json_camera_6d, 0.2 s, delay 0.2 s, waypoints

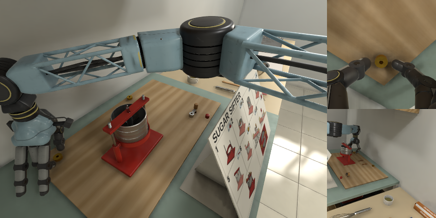R -359 150 546, -1 77 64, 5 64 -76, 40, tips 0 -33 175, 30 125 157, 0 30 178, -30 125 157. Camera 510, 1 -77 -64
{"arm": {"position": [-0.359, 0.150, 0.546], "rotation": [0.998, -0.029, 0.046, 0.054, 0.642, -0.765], "gripper": 0.040, "thumb": [0.000, -0.033, 0.175], "index": [0.030, 0.125, 0.157], "middle": [0.000, 0.030, 0.178], "ring": [-0.030, 0.125, 0.157]}}

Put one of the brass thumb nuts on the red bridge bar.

{"arm": {"position": [-0.359, 0.156, 0.550], "rotation": [0.998, -0.027, 0.048, 0.054, 0.643, -0.764], "gripper": 0.034, "thumb": [0.000, -0.029, 0.175], "index": [0.030, 0.124, 0.156], "middle": [0.000, 0.026, 0.178], "ring": [-0.030, 0.125, 0.157]}}
